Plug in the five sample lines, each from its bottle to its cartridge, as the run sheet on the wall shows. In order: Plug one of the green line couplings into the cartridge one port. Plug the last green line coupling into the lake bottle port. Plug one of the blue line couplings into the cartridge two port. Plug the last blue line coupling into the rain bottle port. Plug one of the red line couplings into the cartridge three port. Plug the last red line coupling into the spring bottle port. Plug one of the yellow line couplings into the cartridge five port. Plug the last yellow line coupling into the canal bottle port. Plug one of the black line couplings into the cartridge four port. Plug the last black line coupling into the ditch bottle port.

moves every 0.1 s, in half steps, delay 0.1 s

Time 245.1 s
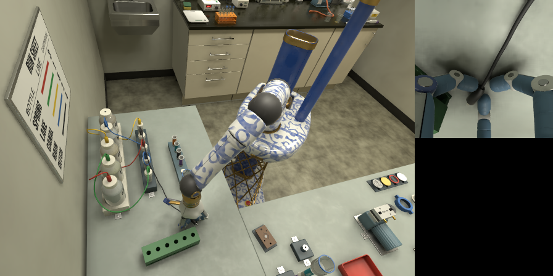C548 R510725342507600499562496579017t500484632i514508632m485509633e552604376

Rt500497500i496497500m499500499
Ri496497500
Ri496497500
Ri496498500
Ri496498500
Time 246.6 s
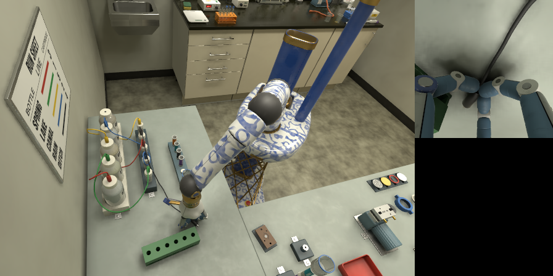C548 R510724342507600499562496579003t500485631i501501631m489506630e552604376

R500470500t500505498i495496496m504498498
R500458500i494496495m505497497
R500454500
R500470500t500505497i494495495
R500488500
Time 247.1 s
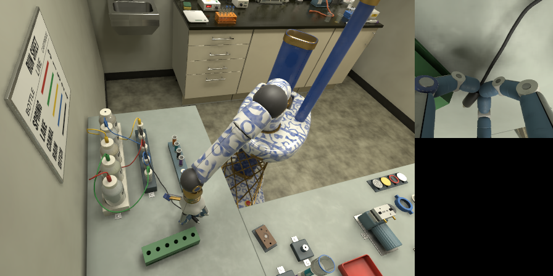C548 R510715342507600498562497579003t500485632i501501632m490507631e554599378

Rt500506497i493495495m505496497
Ri493495494
R500492500m506496496
R496454501500496506500i492495494
R492412503499494513500
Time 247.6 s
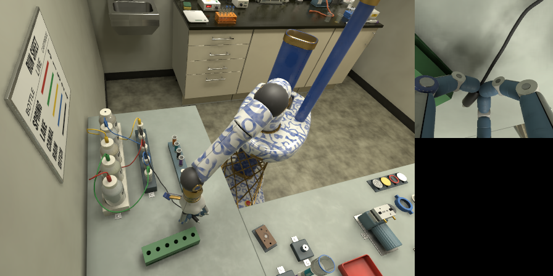C548 R509713342507600499562496579003t500486632i501501632m490506631e555598378

R487386507497490520500t500507496i492494493m507496495
R482380507499488524500i491494492
R477378509500486525500
R473378513502484527500
R466384520502484527500
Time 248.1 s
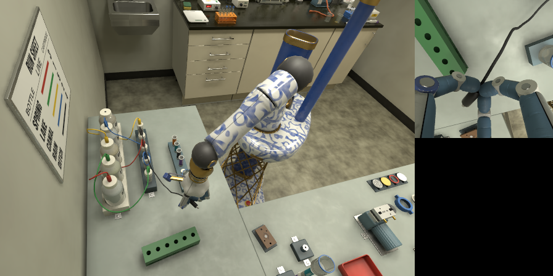C548 R504683344488599497553509585002t500486632i501501632m490506631e567580387

R458390526500484528500
R447398535500484528500
R440404545502484527500
R431416553502484527500
R426424559502484530500
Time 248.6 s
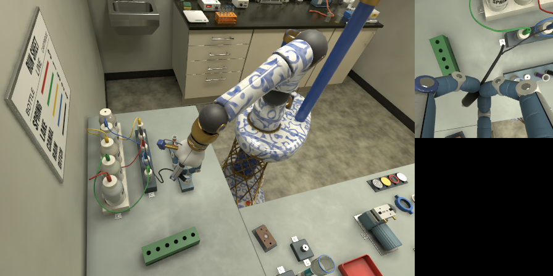C548 R491655353465593493536520591002t500486632i501501632m490506631e575568400

R424426563502486530500
R424426563503486528500t500507496
R423428562503486528500
R422432563502486530500
R423438570502488530500
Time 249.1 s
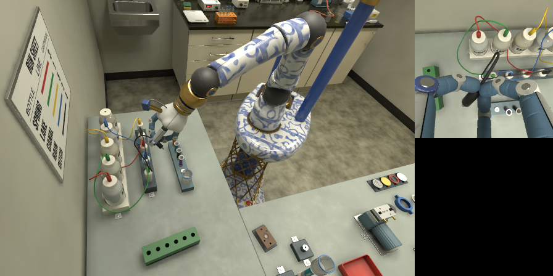C548 R470636369443581488517526595002t500486632i501501632m490506631e575561412

R423446576503488528500
R422462586503488528500
R425480594505490530500
R432498598505492530500
R439512597503492528500
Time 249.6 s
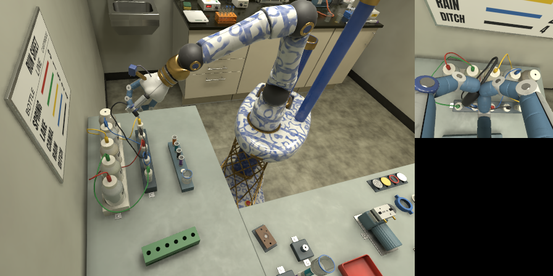C548 R450625391426565484500525597002t500486632i501501632m490506631e571558423

R444518591505494527500
R454518581506496523500
R460518573504498521500e460506553
R451520584505498524500e454512547
R443526595507500527500e444520537
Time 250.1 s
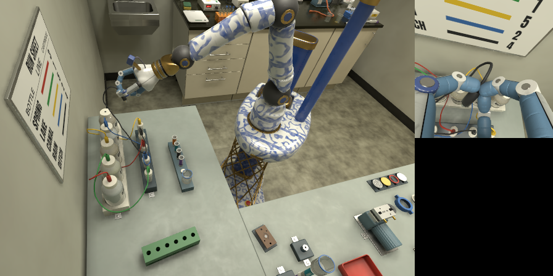C548 R436629413414548483491519598002t500486632i501501632m490506631e561558436

R436536600512504528500
R435548595514508531500
R433566577517510531500
R431584562517510531500
R435600540519510529500
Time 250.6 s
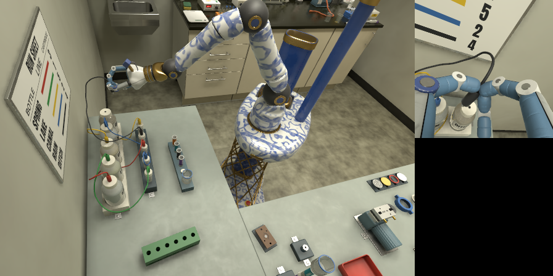C548 R419641436404526491492505600002t500486632i501501632m490506631e542567441

R445604525517508528500
R458596512512504520500
R470580507506502511500
R486548503
hold
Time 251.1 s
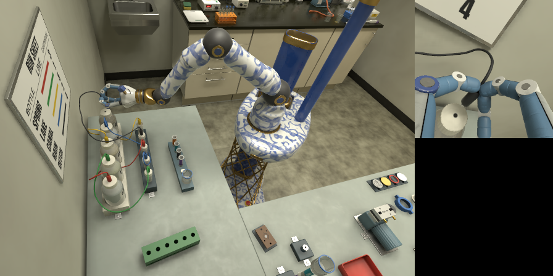C548 R407664441401510496496495600002t500486632i501501632m490506631e518591438

R500502500
hold
hold
R501510499507500501500
R501520499516500501500
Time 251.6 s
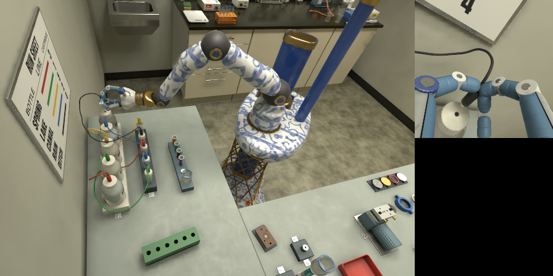C548 R407665441400509497496494600002t500486632i501501632m490506631e516593438

R499524499513500501500
R499520499506500500500
R501516501
R503514500
R500514500
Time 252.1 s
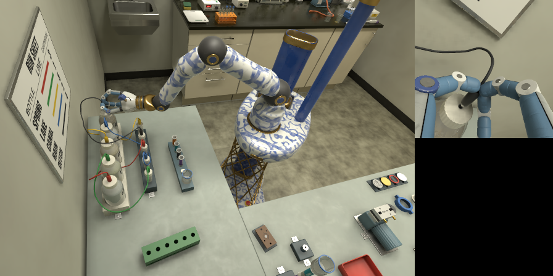C548 R407670441400509497496487599002t500486632i501501632m490506631e514597436

R500514500
hold
hold
hold
R500516500t500509494i488492489m509494493
R499526501t500516489i481488480m517489485
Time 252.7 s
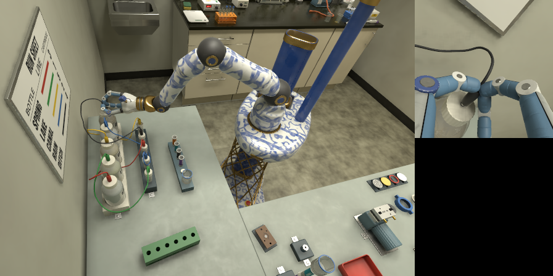C548 R407672441400509497496487599002t500486632i501501632m490506631e513598436

R499528501t500521483i475485468m524485475
R497530500t500521483i474484468
R500530497t500521483
Rm523485475
R501524499
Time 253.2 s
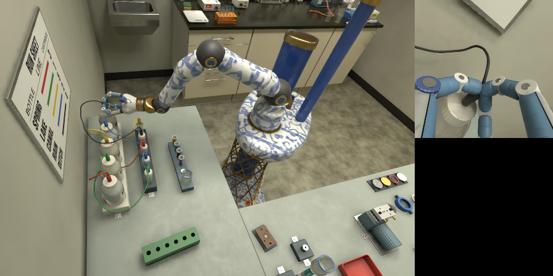C548 R407673441400508497496487599000t500489631i501501631m492507631e512600436

R501522499
R501518499
R499512499
R499508499m523484474
R500504500
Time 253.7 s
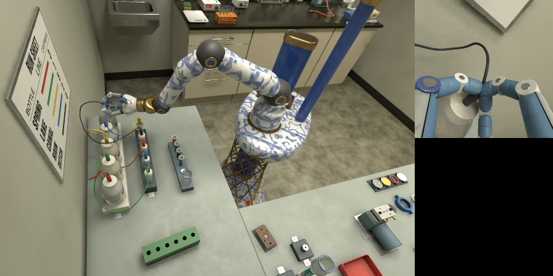C548 R407674441400509497496487599000t500489631i501501632m492507631e512600436

R500500500
R500498500
R500498500
hold
hold
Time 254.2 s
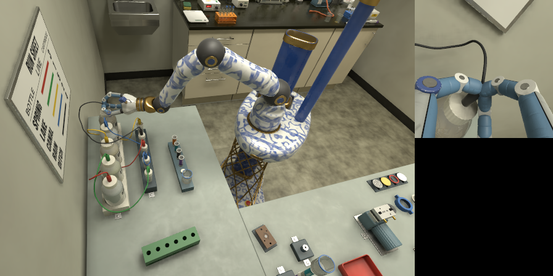C548 R407673441400510498496487599000t500489631i500500631m492506631e513599436

R499498499t500517486i478487473m521486478
R501496499t500507494i492496489m510493490
R504494499t500493500i512507499m494502499
R511490500t500488502i519511501m488505502
R527484501t500488502i521512502m489505503
R542480505t500493501i513507502
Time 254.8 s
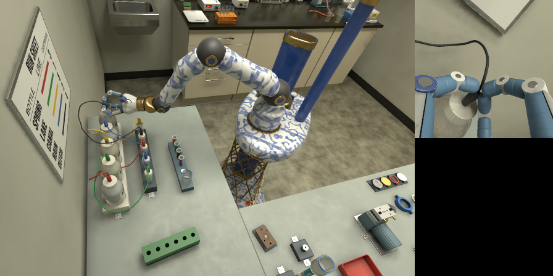C548 R408672441400509497496487599012t500483632i509505630m488507630e514598436

R564478521499502493500t500499500i504502501m497502501
R581476537496504484500
R590478557494508472500
R590480571492514459500
R590482577491518452500
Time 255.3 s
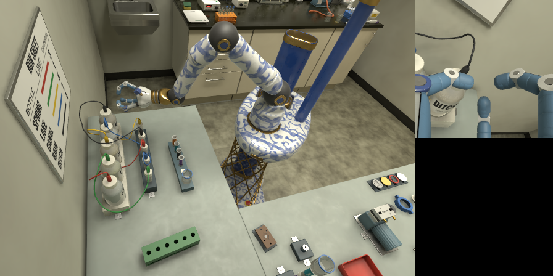C548 R425667448402520500498490599030t500477633i520512632m481511632e524583439

R591482575491518449500
R591484575492520451500
R590484577492522451500
R589484578492522451500
R587484577491520452500
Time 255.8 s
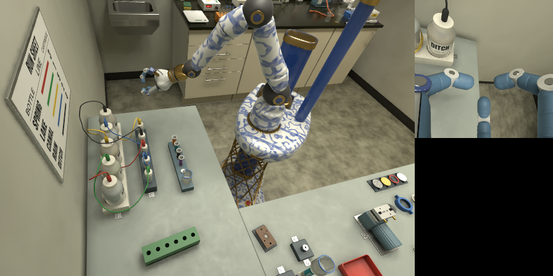C548 R449664468420558512512495599029t500477633i520511632m480511633e548563447

R580484573490518456500
R570484566491514460500
R566486561491512463500
R567486557493512465500
R557488550494512469500
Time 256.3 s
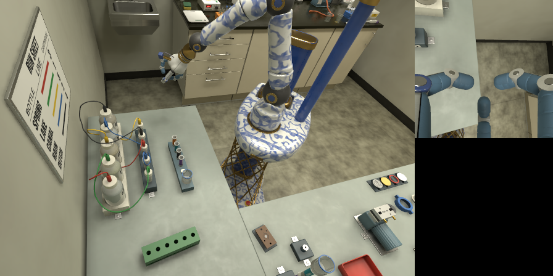C548 R470661486448584517525496597029t500477633i520511632m480511633e564558458

R533492529
R510498510499502493500
hold
hold
hold
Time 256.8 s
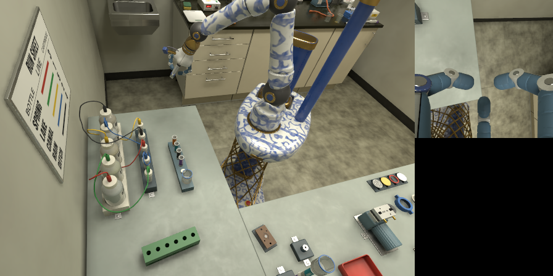C548 R478659493461591517529495596029t500477633i520511632m480511633e566558459

hold
R500502500
R500502503
hold
R500500500
hold
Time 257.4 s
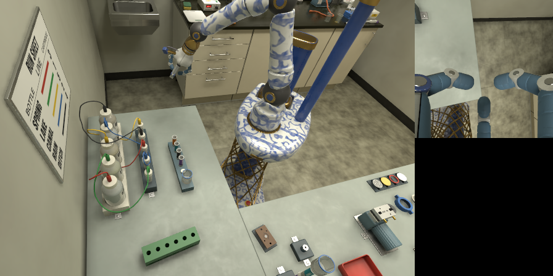C548 R478659493461591517529495596029t500477633i520511632m480511633e566558460

hold
hold
hold
hold
hold
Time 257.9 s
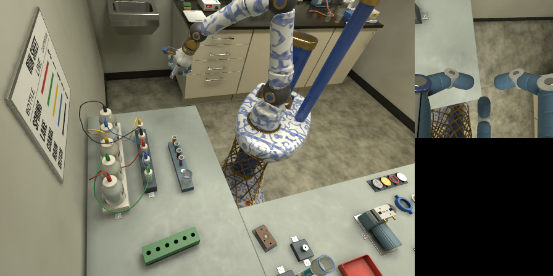C548 R478660493461591517529494596029t500477633i520511632m480511633e566558460

hold
hold
hold
hold
hold
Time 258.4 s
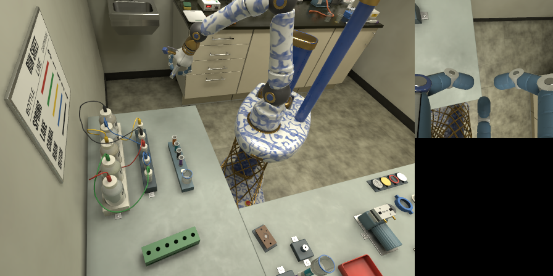C548 R478660493461591517529495596029t500477633i520511632m480511633e566558460

done
